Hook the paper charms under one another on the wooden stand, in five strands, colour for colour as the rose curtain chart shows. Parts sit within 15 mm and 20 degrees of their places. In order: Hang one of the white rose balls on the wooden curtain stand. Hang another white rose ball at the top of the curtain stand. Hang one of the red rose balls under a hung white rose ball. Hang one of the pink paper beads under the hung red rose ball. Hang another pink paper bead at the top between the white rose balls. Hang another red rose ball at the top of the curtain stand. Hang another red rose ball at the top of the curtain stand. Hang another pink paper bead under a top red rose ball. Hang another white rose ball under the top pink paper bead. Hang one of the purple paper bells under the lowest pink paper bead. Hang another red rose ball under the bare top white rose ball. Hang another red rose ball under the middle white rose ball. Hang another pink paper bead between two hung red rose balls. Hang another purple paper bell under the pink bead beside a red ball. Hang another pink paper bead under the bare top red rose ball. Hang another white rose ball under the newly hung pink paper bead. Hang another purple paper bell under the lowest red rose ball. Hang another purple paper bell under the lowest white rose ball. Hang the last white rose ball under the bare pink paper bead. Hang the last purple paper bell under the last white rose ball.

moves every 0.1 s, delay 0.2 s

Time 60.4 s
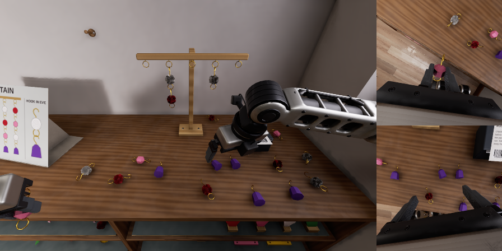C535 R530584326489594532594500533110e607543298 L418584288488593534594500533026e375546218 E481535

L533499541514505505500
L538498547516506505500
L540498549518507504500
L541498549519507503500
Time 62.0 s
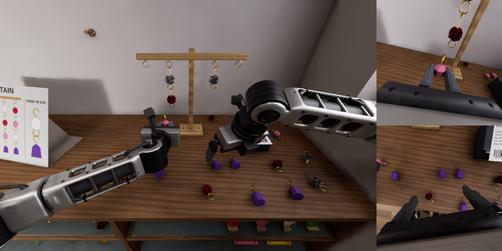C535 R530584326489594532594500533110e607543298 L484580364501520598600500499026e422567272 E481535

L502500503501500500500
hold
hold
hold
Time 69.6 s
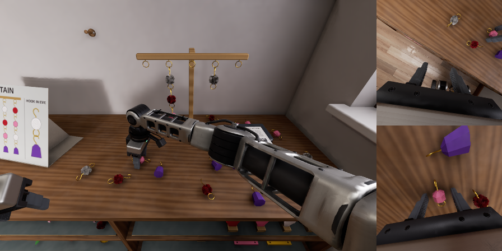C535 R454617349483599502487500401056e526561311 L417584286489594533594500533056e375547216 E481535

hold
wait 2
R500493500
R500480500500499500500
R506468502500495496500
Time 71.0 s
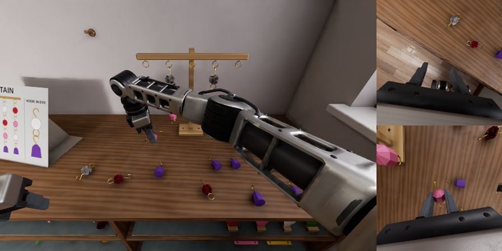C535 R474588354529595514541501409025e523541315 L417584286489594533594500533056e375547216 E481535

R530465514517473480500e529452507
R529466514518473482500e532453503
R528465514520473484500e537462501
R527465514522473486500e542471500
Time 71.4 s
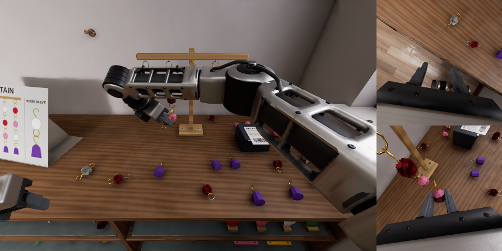C535 R487572361544574552576501435025e536521318 L417584286489594533594500533056e375547216 E481535

R525464514523473489500e546474497
R522465512523474492500e548481495
R519468509522477494500e549490494
R515475507518481497500
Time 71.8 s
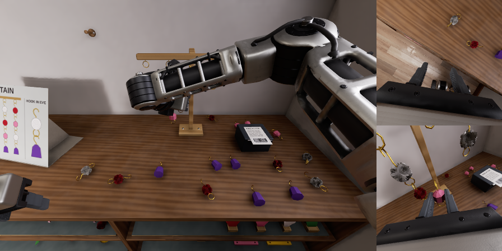C535 R498558366529546584594501467025e551512317 L417584286489594533594500533056e375547216 E481535

R509482504512487499500
R505490502507493499500
R502496501
hold
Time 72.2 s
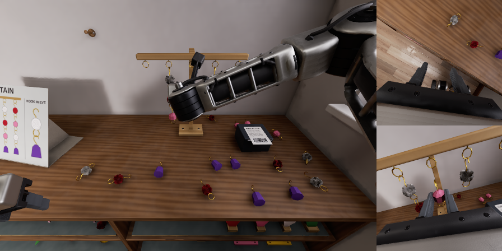C535 R505547369504520598600500495025e569509314 L417584286489594533594500533056e375547216 E481535

hold
hold
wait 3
R499500507500499501500
R499500515500498501500
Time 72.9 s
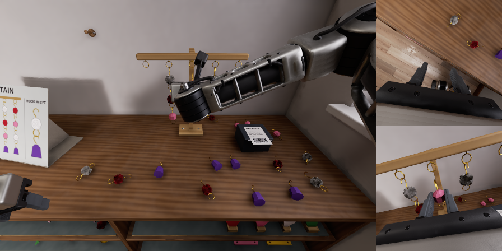C535 R505546369503518598600500497025e570508314 L417584286489594533594500533056e375547216 E481535

R500500521500498501500
R500499522
R500495518
R500490512
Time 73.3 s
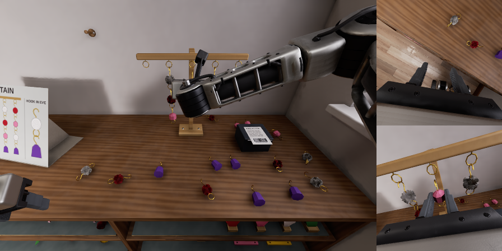C535 R505546377500518598600501500025e571510314 L417584286489594533594500533056e375547216 E481535

R500486506
R500487501
R500492495
R500498492
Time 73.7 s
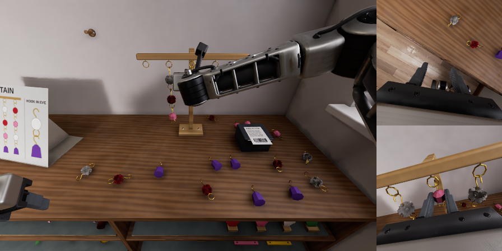C535 R505542381500518598600501500025e572509314 L417584286489594533594500533056e375547216 E481535

R500503492
R499505493
R500507495
R500507497
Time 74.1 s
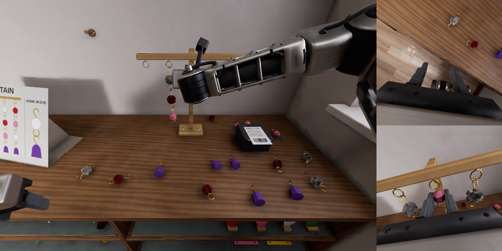C535 R505541378500518598600501500025e572508313 L417584286489594533594500533056e375547216 E481535

hold
hold
hold
hold
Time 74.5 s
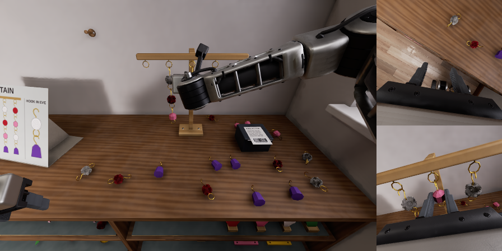C535 R505543377500518598600501500025e572509314 L417584286489594533594500533056e375547216 E481535

R500500500
hold
hold
R500500500500500500530
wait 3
R500499493e500495498
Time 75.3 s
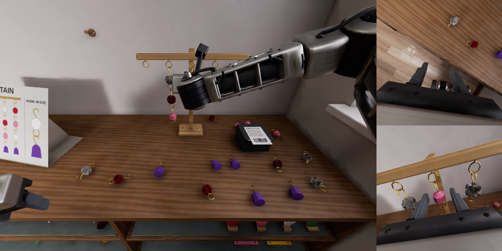C535 R505543377500518598600501500055e572509314 L417584286489594533594500533056e375547216 E481535

R500497481
R498497470499501500500
R495501462495503500500
R486512464489509501500
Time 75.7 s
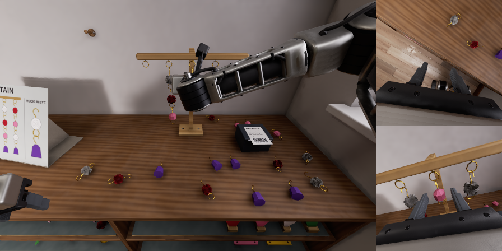C535 R505542371500518598600501500055e572507313 L417584286489594533594500533056e375547216 E481535

R475529473480515502500
R467542479474519504500
R464545479472521506500e442518507
R463545477472521508500e445514500
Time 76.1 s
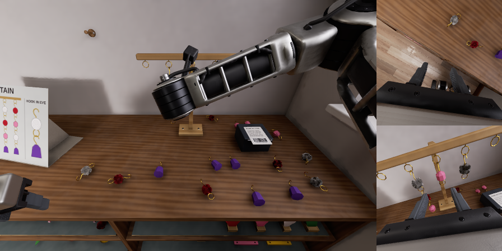C535 R499548358512534593599502487055e560507315 L417584286489594533594500533056e375547216 E481535

R462544476473521511500e452519498
R461543476474521513500e460529498
R460543477475520515500e466533497
R458542477477520518500
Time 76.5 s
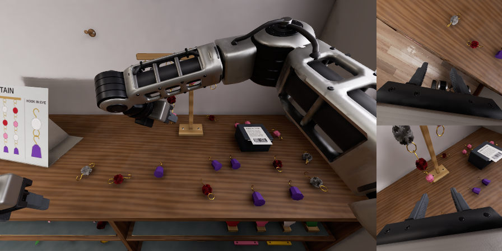C535 R482568349531571563589501455055e536515316 L417584286489594533594500533056e375547216 E481535

R457541478478521520500
R457540479480521521500
R457539480483520522500
R460535482486519522500
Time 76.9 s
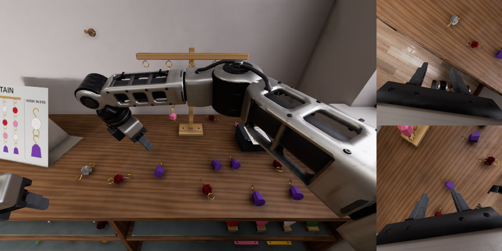C535 R464587338523595523570500429055e522530314 L417584286489594533594500533056e375546216 E481535

R465529486489516519500
R474521490492512515500
R482514494496508511500
R490507498498505507500
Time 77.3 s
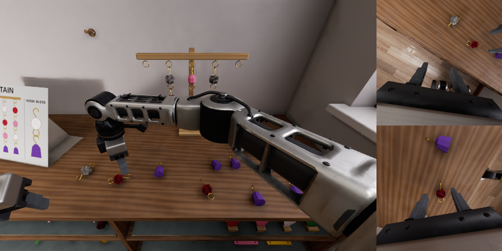C535 R445603329493600495545499411055e518546312 L417584286489594533594500533056e375546216 E481535

hold
R500500501
hold
hold
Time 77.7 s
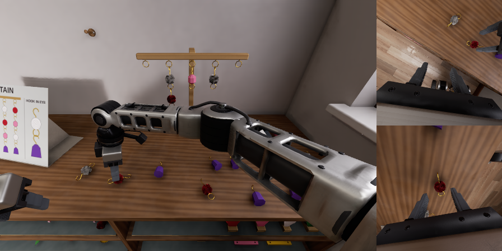C535 R441606327484598493539499408055e519548312 L417584286489594533594500533056e375547216 E481535

hold
R501512499501502500500
R501523497501505500500
R501525497500504500500
R500521499500502500500
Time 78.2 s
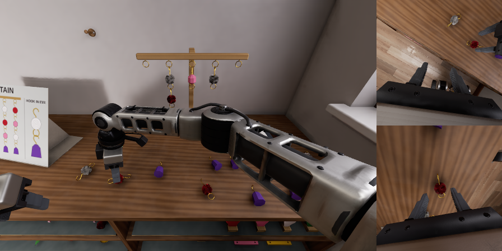C535 R441611327484598494536500407055e520551312 L417584286489594533594500533056e375546216 E481535

R499513500
hold
hold
hold
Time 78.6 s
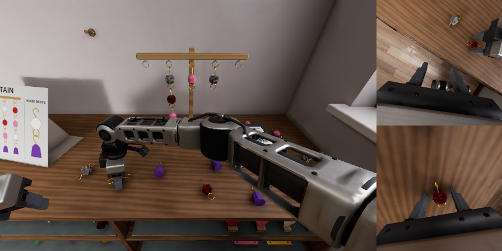C535 R441617327483598494534500406055e519554310 L417584286489594533594500533056e375546216 E481535

hold
R501500500500500500472
hold
R500500500
hold
R500493500
